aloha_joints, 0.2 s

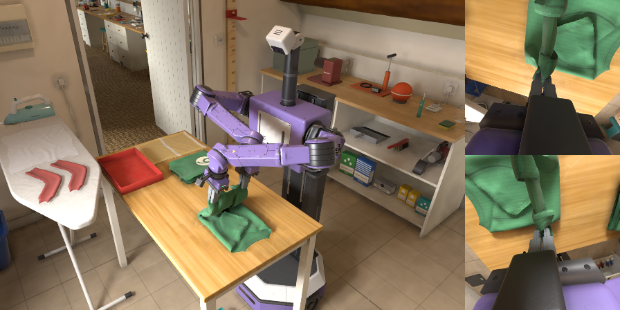R joints 113 1 78 100 -38 -103 127, 352 72 946, 3 -17 -99, -2 -99 17, 8. L joints 116 34 65 101 -44 -77 -101, 501 72 944, 3 -21 -98, 2 98 -21, 8. Torso joints 702. Base. Camera 1105 967 1763, -53 -68 -50, -79 61 0
[2.019, 0.587, 1.128, 1.757, -0.770, -1.343, -1.761, 0.08, 1.968, 0.015, 1.363, 1.740, -0.655, -1.800, 2.215, 0.08, 0.702, 0.000, 0.000, 0.000]

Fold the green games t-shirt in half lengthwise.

[1.964, 0.690, 1.114, 1.791, -0.827, -1.284, -1.846, 0.08, 1.918, -0.097, 1.335, 1.632, -0.694, -1.781, 2.210, 0.08, 0.701, 0.000, 0.000, 0.000]
